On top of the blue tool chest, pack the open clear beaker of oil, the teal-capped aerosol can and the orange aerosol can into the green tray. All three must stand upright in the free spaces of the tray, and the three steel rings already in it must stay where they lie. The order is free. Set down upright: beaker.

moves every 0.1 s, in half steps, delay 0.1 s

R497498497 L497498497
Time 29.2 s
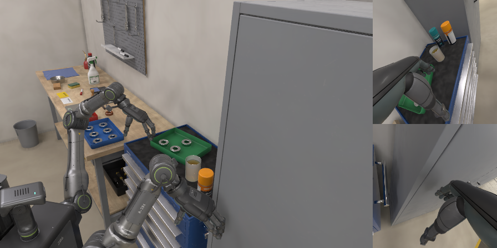C528 R517672404500600500598500482114t518487647i525624648m505625649r485625645l467623622e441681382 L446672539500600500402500518114t518513647i525376648m505376649r485375645l467377622e358669567

R497496497 L499494498
R497490497e499490502 L499488498e504490501
R496478499e499480502 L498478499e504480501
R496466499e501468502 L496466499e503468503
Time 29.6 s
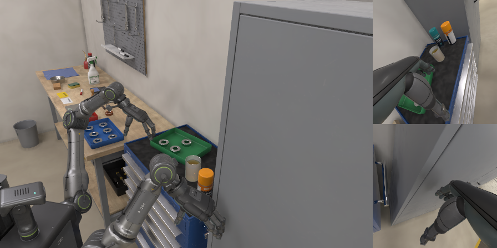C528 R517671404499600500598500483114t518487647i525624648m505625649r485625645l467623622e441680382 L446671539499600500402500518114t518513647i525376648m505376649r485375645l467377622e358668566

R496454499e499454502 L496454499e503456503
R496442499e495440505 L496440499e502444499
R497430497e486422506 L497430497e502434492
R497426497e481416509 L497426497e501430490
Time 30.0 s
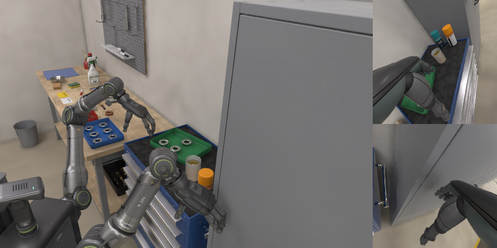C528 R517663404500600500598500483114t518487647i525624648m505625649r485625645l467623622e440671383 L446663539500600500402500518114t518513647i525376648m505376649r485375645l467377622e358660566

R497430497e486422506 L497430497e502434492
R497436497e493432504 L497434497e503438497
R496438499e497438503 L498438499e504440501
R496440499e502444501 L498440499e503442503
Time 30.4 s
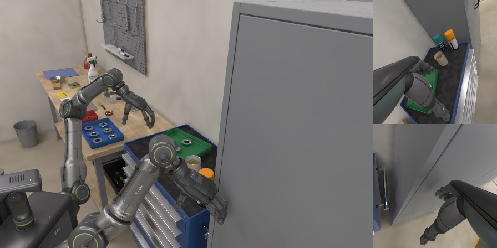C528 R517654404499600500598501483114t518487647i525624648m505625649r485625645l467623622e438662383 L446654539500600500402500518114t518513647i525376648m505376649r485375645l467377622e357652565

R496440499e502442501 L498440499e503442503
R497438497e499440502 L497438497e504440501
R497436497e497436503 L497436497e502438499
R497438497e499438502 L497438497e504440501
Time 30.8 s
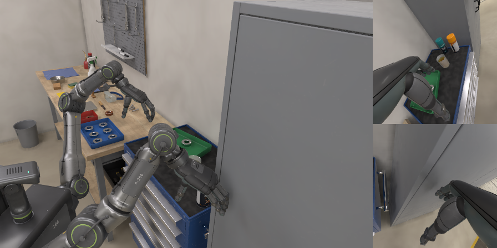C528 R517645404500600500598500483114t518487647i525624648m505625649r485625645l467623622e439653383 L446645539499600500402500518114t518513647i525376648m505376649r485375645l467377622e357643565

R495438496e499438502 L497436497e504440501
R496440499e502444501 L496440499e503442503
R496440499e501442502 L498438499e504440501
R496438499e499440502 L498438499e504440501
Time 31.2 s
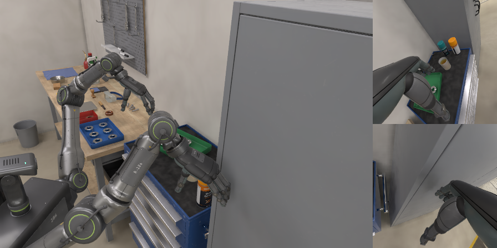C528 R517635404500600500598500483114t518487647i525624648m505625649r485625645l467623622e439644383 L446635539500600500402500518114t518513647i525376648m505376649r485375645l467377622e357634565

R495438496e499438502 L497436497e504440501
R495436496e495434503 L497434497e502438499
R495438496e497438503 L497436497e504440501
R497438497e497438503 L497438497e504440501
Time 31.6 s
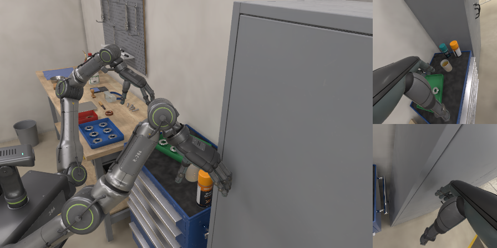C528 R517625404500600500598500483114t518487647i525624648m505625649r485625645l467623622e439632383 L446625539500600500402500518114t518513647i525376648m505376649r485375645l467377622e357622565

R496438499e497438503 L497438497e504440501
R496440499e499440502 L497438497e504440501
R496440499e501442502 L496438499e504440501
R495442496e506448500 L496442499e505444505
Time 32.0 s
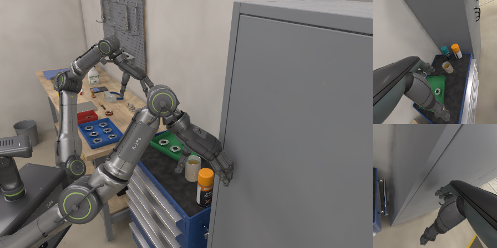C528 R517617404500600500598500483114t518487647i525624648m505625649r485625645l467623622e439625383 L446617539500600500402500518114t518513647i525376648m505376649r485375645l467377622e357615565

R495450496e513458497 L496448499e505450512
R497460497e514468495 L497458497e507458512
R497472497e511478499 L499470498e506470510
Re504486501
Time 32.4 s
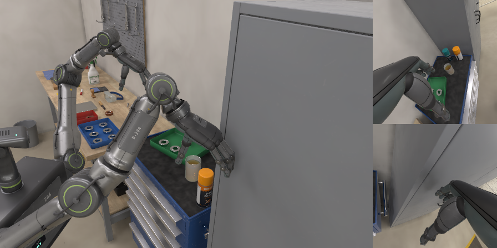C528 R517609404500600500598500482114t518487647i525624648m505625649r485625645l467623622e441618382 L446609539500600500402500518114t518513647i525376648m505376649r485375645l467377622e358606567

hold
hold
hold
hold
R497492497 L497490497
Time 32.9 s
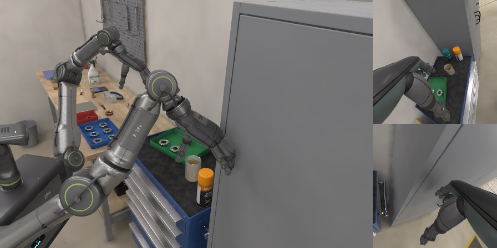C528 R517608404500600500598500483114t518487647i525624648m505625649r485625645l467623622e441617382 L446608539500600500402500518114t518513647i525376648m505376649r485375645l467377622e358605567

R497484497e497482503 L497482497e502484499
R494470498e497470503 L497468497e504472501
R494456498e502460501 L494456498e503460503
R494446498e499446504 L494446498e504448501
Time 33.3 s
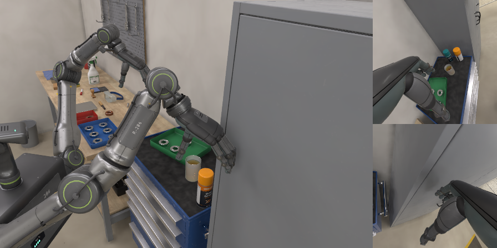C528 R517605404500600500598500483114t518487647i525624648m505625649r485625645l467623622e441615382 L446605539500600500402500518114t518513647i525376648m505376649r485375645l467377622e358603566

R497436497e488428507 L496434499e504438495
R497428497e481416509 L497426497e501430488
R495426496e481416509 L497426497e503430488
R495434496e492430506 L495434496e503436497
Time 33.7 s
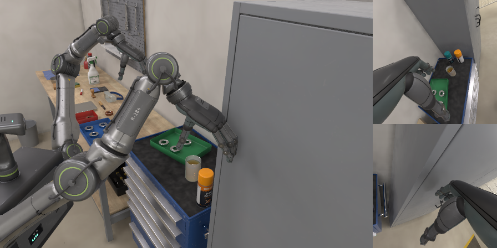C528 R517596404499600500598500483114t518487647i525624648m505625649r485625645l467623622e440606383 L446596539499600500402499518114t518513647i525376648m505376649r485375645l467377622e357595566

R495436496e495434505 L497436497e504438499
R496440499e501442502 L499440498e505442504
R496440499e499440502 L499438498e504440501
R494438498e497438503 L497438497e504440501
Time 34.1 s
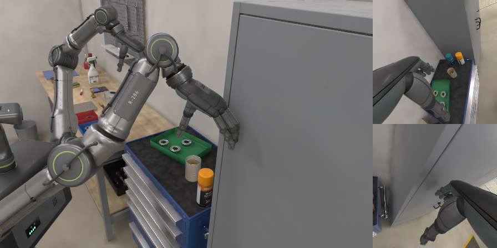C528 R517586404500600500598500483114t518487647i525624648m505625649r485625645l467623622e439595383 L446586539499600500402500518114t518513647i525376648m505376649r485375645l467377622e357585565

R495440496e499440504 L495438496e504442501
R495438496e495436503 L495436496e504440499
R495440496e499440502 L496438499e504442501
R497438497e497436503 L496438499e504440499
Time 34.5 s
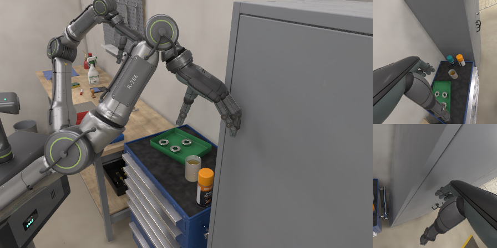C528 R517577404500600500598500483114t518487647i525624648m505625649r485625645l467623622e439586383 L446577539500600500402500518114t518513647i525376648m505376649r485375645l467377622e357576565

R495438496e497436503 L498438499e504440499
R495440496e497438503 L497440497e504440501
R495440496e497438503 L497438497e504440499
R495440496e497440503 L495438496e504440501
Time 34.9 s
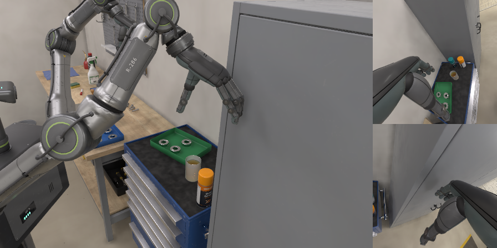C528 R517568404500600500598500483114t518487647i525624648m505625649r485625645l467623622e438577383 L446568539499600500402499518114t518513647i525376648m505376649r485375645l467377622e357566565

R495440496e499440504 L497438497e504440501
R494438498e499438504 L497438497e504440501
R494440498e499440502 L497438497e505440504
R494440498e499438504 L497438497e506440502
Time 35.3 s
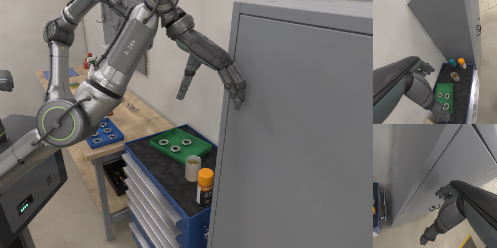C528 R517559404500600500598500483114t518487647i525624648m505625649r485625645l467623622e439568383 L446559539500600500402500518114t518513647i525376648m505376649r485375645l467377622e357557565

R495442496e499442502 L496440499e505442504
R495442496e499440504 L497440497e504442501
R495444496e504446501 L497444497e505446505
R495452496e513460497 L497450497e507450512
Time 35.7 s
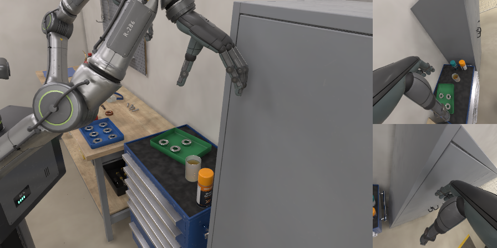C528 R517550404500600500598500483114t518487647i525624648m505625649r485625645l467623622e439559383 L446550539500600500402500518114t518513647i525376648m505376649r485375645l467377622e357548565

R495464496e513472497 L495462496e507462512
R497478497e511484499 L496476499e506476510
hold
L496492499
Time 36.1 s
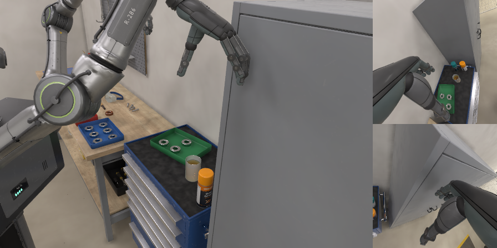C528 R517545404500600500598500483114t518487647i525624648m505625649r485625645l467623622e441554382 L446545539500600500402500518114t518513647i525376648m505376649r485375645l467377622e358542567

hold
hold
L495496496
hold
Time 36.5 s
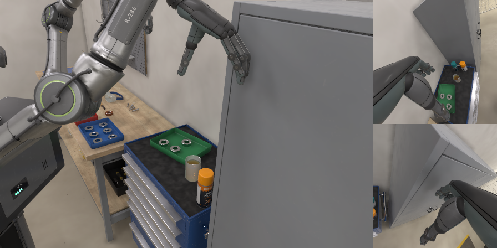C528 R517544404500600500598500483114t518487647i525624648m505625649r485625645l467623622e441553382 L446544539500600500402500518114t518513647i525376648m505376649r485375645l467377622e358541567

hold
L506504502t500497501i500504501m500504500r500504500l500503501
L520516510498498499500t500495501i500505501m500505500r500505500l500503502
L544534520496498501500t500497501i500503501m500501500
L568556531493498502500t500492502i500505501m500502500r500502500l500501501
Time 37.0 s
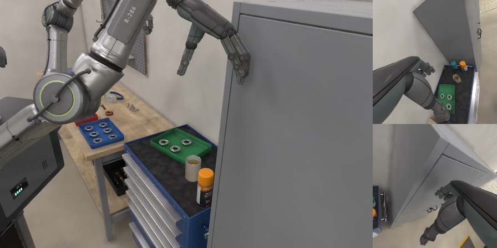C528 R517544404500600500598500483114t518487647i525624648m505625649r485625645l467623622e441553382 L447545539500600500402500517113t518510648i525380649m505379649r485378645l467380624e358542567

L587574538491496502500t500499500i500501500l500498499
L598588542489496501500t500495501i500501500l500501500
L601598538489496501500t500491501i500502500m500503500
L598604535489496501500t500502499i500499499m500501500
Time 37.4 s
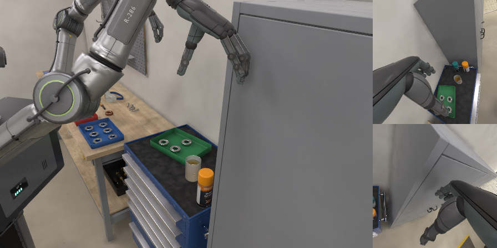C528 R517544404500600500598500483114t518487647i525624648m505625649r485625645l467623622e441553382 L459555545498600495401499516106t518505649i525382650m505380649r485380645l467379624e368548575

L595608530489496501500
L590612527489496501500m500499500
L589616523489496501500
L584620519489496501500
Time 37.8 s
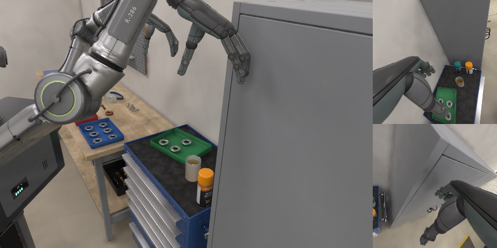C528 R517544404500600500598500483114t518487647i525624648m505625649r485625645l467623622e441553382 L475571550497599489401499514107t518506648i525382649m505382649r485380645l467381624e381560584

L583624515489496501500e573594537
L578626509489496501500e557578526
L573628506489496501500
L566630502487496501500
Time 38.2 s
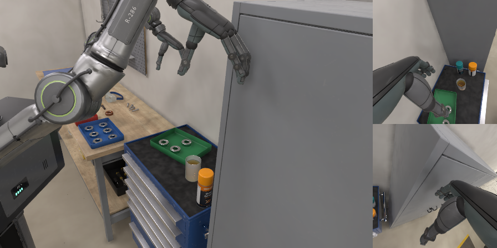C528 R517544404500600500598500483114t518487647i525624648m505625649r485625645l467623622e441553382 L489590553496598483401498512108t518507648i525381649m505381649r485380645l467381624e392575590

L561630496488496499500
L558634493486496498500
L557636489486494498500
L552638483485494500500
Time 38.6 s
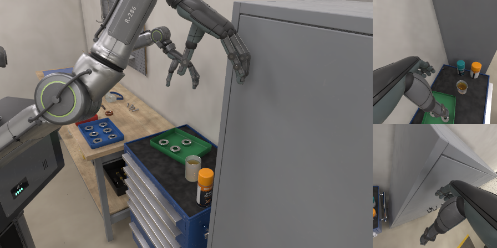C528 R517544404500600500598500482114t518487647i525624648m505625649r485625645l467623622e441554382 L500610552495597476401498510108t518507648i525381649m505381649r485380645l467381624e400588593

L548640478485494500500
L543640470485494500500
L539640465486494498500
L533640462484494498500
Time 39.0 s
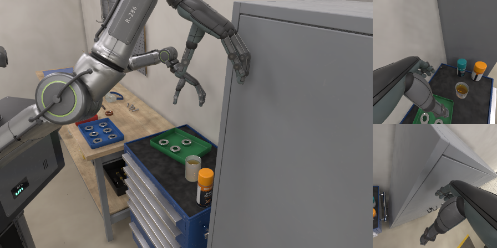C528 R517544405500600500598500483114t518487647i525624648m505625649r485625645l467623622e441554382 L508632549496595468400498508108t518507648i525381649m505381649r485380645l467381624e407607595

L530640459484494498500
L525640455484494498500
L520638450484492498500
L515634446482492497500
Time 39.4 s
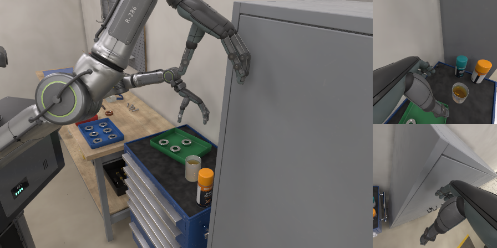C528 R517544404500600500598500482114t518487647i525624648m505625649r485625645l467623622e441554382 L514654543497592460400499505108t518507648i525381649m505381649r485380645l467381624e411628594

L508618448484492498500
L504594455486494498500
L500562469
L499534481
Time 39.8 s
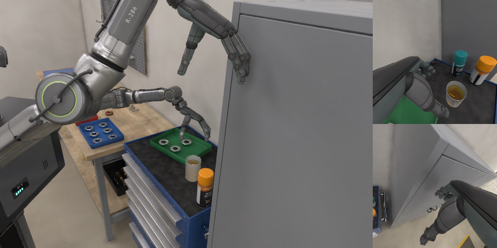C528 R517544404500600500598500483114t518487647i525624648m505625649r485625645l467623622e441554382 L516673535500588452400500501108t518507648i525381649m505381649r485380645l467381624e411646590

hold
hold
hold
hold
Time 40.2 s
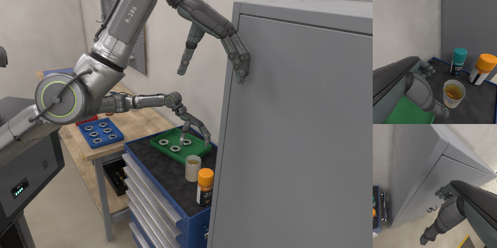C528 R517544404500600500598500483114t518487647i525624648m505625649r485625645l467623622e441554382 L517677533500587450400500500108t518507648i525381649m505381649r485380645l467381624e411651589

L496496499
hold
L496502493t500496500i500505500m500504500r500504500l500504502
L497514482t500496501i500503501m500501500r500505500
L495534465t500487502i500507501m500504500l500503502
L495552449t500498500i500501500
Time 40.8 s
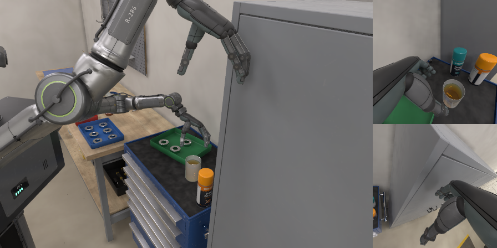C528 R517544404500600500598500483114t518487647i525624648m505625649r485625645l467623622e441554382 L516679532500587450400500500102t518504648i525385649m505383649r485384645l467384626e411652588

L495566434t500496500i500502500m500502500
L495574428t500489500i500506500m500504500
L496570432t500503499i500499500m500501500
L495558443500500500500
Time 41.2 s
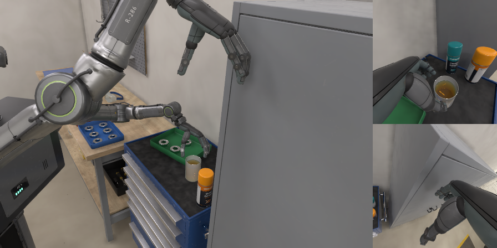C528 R517544404500600500598500483114t518487647i525624648m505625649r485625645l467623622e441553382 L516690522500587450400500500086t518493649i525391650m505387649r485385645l467385626e413667581

L495540459
Lm500499500
hold
hold
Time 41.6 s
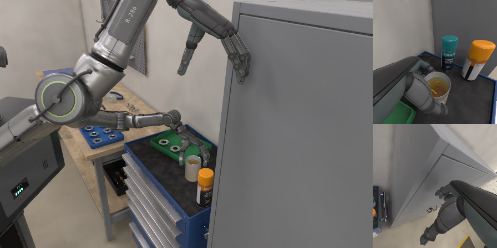C528 R517544404500600500598500483114t518487647i525624648m505625649r485625645l467623622e441553382 L516695517500587450400500500098t518502648i525386650m505386649r485385645l467385626e414674577

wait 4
L497494497
L495494496
hold
hold
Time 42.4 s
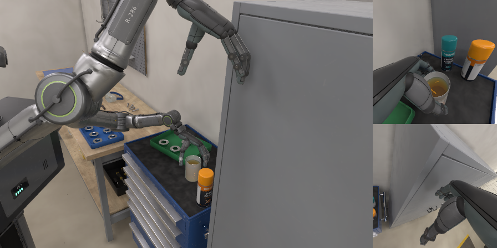C528 R517544404500600500598500483114t518487647i525624648m505625649r485625645l467623622e441553382 L516695516500587450400500500098t518502648i525386650m505386649r485385645l467385626e414674576

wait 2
Lt500496500i500502500m500503500r500503500l500502501
Lt500494500i500503500m500505500r500505500l500504502
Lt500494500i500503500m500505500r500505500
Lt500494500i500503500m500505500r500505500l500504502
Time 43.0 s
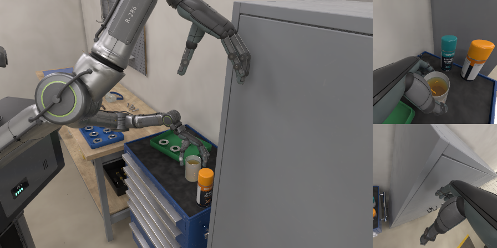C528 R517544404500600500598500483114t518487647i525624648m505625649r485625645l467623622e441553382 L516695516500587450400500500091t518498648i525389650m505390649r485389645l467387628e413674576

Lt500494500i500503500m500505500r500505500l500503501
Lt500495500i500503500m500505500r500505500l500504501
Lt500495500i500503500m500505500r500505500l500505501
Lt500495500i500503500m500505500r500505500l500504500
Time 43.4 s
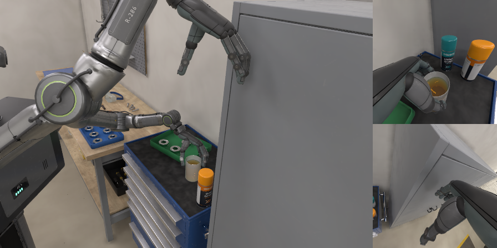C528 R517544404500600500598500483114t518487647i525624648m505625649r485625645l467623622e441553382 L516695516500587450400500500080t518491648i525392650m505396649r485395645l468395630e413674576

Li500503500m500505500r500505500l499501499
Lt500496500i500504500m500505500r500505500l499498498
Lt500501500m499500500r500505500
Li500504500m500499500r500505500l499497498
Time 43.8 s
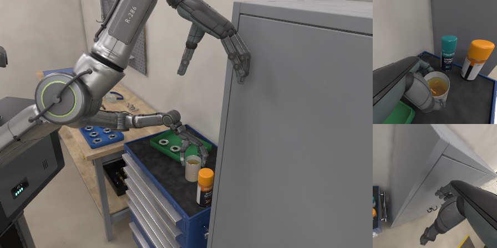C528 R517544404500600500598500483114t518487647i525624648m505625649r485625645l467623622e441553382 L516695516500587450400500500073t518488648i525397650m505399649r485402645l468399631e413674577

Li500504500r500505500l499501499
Lr500505500l500505500
Lt500493500i500502500m500502500r500498500l500502500
Lt500484499i500506499m500504499
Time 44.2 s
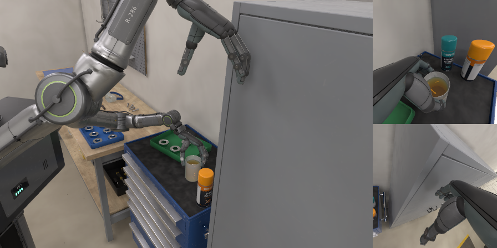C528 R517544404500600500598500483114t518487647i525624648m505625649r485625645l467623622e441553382 L516695516500587450400500500073t518490648i525399649m505398649r485407645l467402630e414674576

Lt501476497i500510499m500506499
Lt501478498i500511500m500506499
L499492498t501478497i500514499m500509499r500501500l500502500
L499482498r500502500
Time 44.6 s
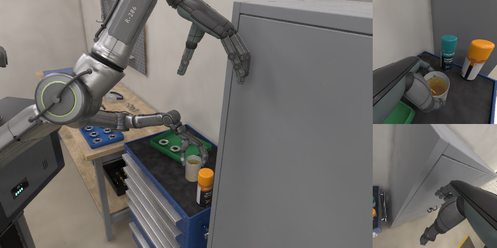C528 R517544404500600500598500483114t518487647i525624648m505625649r485625645l467623622e441553382 L516695516500587450400500500069t518485648i525398649m505399649r485403645l467400630e413674576

L499468498i499514499l500502500
L497450497
L496436499
L496426499
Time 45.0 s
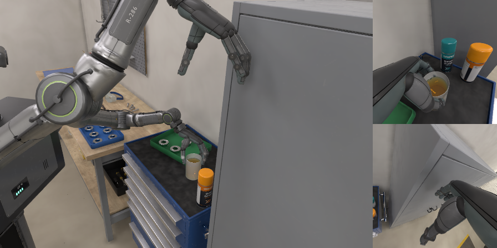C528 R517544404500600500598500483114t518487647i525624648m505625649r485625645l467623622e441553382 L516691516500587450400500500069t518485648i525399649m504399649r485405645l468403630e414672577

L496426499
L496436499
L496454499
L498470499
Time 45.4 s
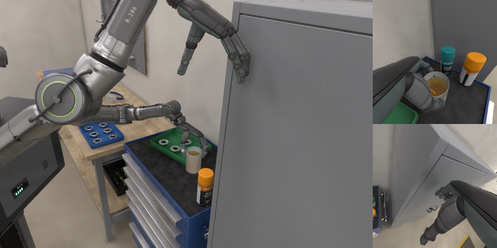C528 R517544404500600500598500482114t518487647i525624648m505625649r485625645l467623622e441554382 L516681516500587450400500500069t518485648i525399649m504399649r485405645l468403630e417665580

hold
hold
hold
hold
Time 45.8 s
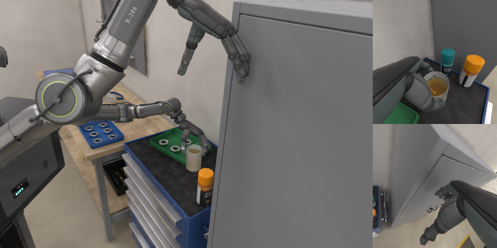C528 R517544404500600500598500483114t518487647i525624648m505625649r485625645l467623622e441553382 L516679517500587450400500500069t518485648i525399649m504399649r485405645l468403630e417663581

L495496509
L492496523
L489496547
L483494568
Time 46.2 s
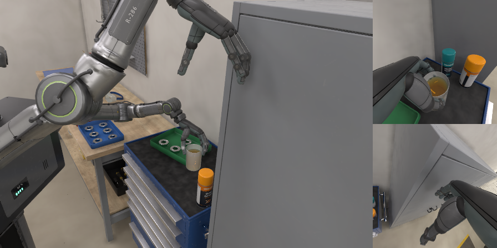C528 R517544404500600500598500483114t518487647i525624648m505625649r485625645l467623622e441554382 L515679519500587450400500500069t518485648i525399649m504399649r485405645l468403630e416661583

L481494592
L477494612
L475496628
L475494636
